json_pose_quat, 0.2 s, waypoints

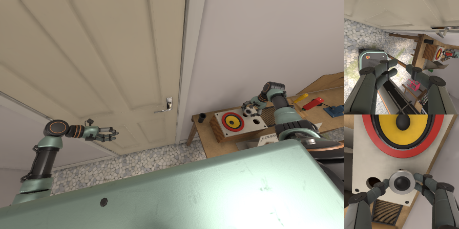R 429 -643 973, 0 0 -100, 94 34 0, 49, tips 0 -33 145, 12 33 147, -12 33 147. L 415 254 1058, 5 -67 -75, 14 -73 66, 17, tips 0 17 145, 12 -16 147, -12 -17 147. Base. Camera 119 -15 1670, 50 -11 -86, -21 -98 0
{"right": {"position": [0.429, -0.643, 0.973], "rotation": [0.001, 0.575, 0.818, -0.001], "gripper": 0.049, "thumb": [0.000, -0.033, 0.145], "index": [0.012, 0.033, 0.147], "middle": [-0.012, 0.033, 0.147]}, "left": {"position": [0.415, 0.254, 1.058], "rotation": [0.357, 0.931, 0.075, -0.005], "gripper": 0.017, "thumb": [0.000, 0.017, 0.145], "index": [0.012, -0.016, 0.147], "middle": [-0.012, -0.017, 0.147]}, "base": [0.000, 0.000, 0.000]}

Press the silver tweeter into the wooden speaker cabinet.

{"right": {"position": [0.429, -0.643, 0.972], "rotation": [0.003, 0.575, 0.818, 0.000], "gripper": 0.034, "thumb": [0.000, -0.023, 0.143], "index": [0.012, 0.026, 0.146], "middle": [-0.012, 0.025, 0.146]}, "left": {"position": [0.415, 0.253, 1.058], "gripper": 0.016, "thumb": [0.000, 0.018, 0.145], "middle": [-0.012, -0.016, 0.147]}}
